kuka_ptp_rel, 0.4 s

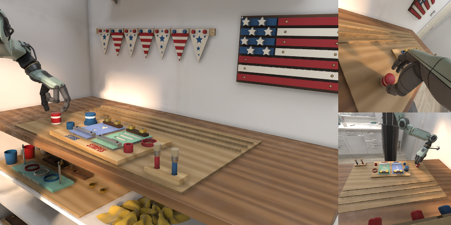R joints -75 31 51 -35 -96 112, 336 494 79, 1 -1 -100, 81 -59 1, 54, tips 20 20 149, 31 93 150, 8 93 150, -14 49 80. Torso joints 811. Base. Camera 192 -825 380, 45 86 -24, 89 -45 2

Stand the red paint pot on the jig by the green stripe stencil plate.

PTP_REL {A1 -0.08, A2 0.55, A3 -2.39, A4 0.10, A5 1.47, A6 1.12}
GRIP(54.5)
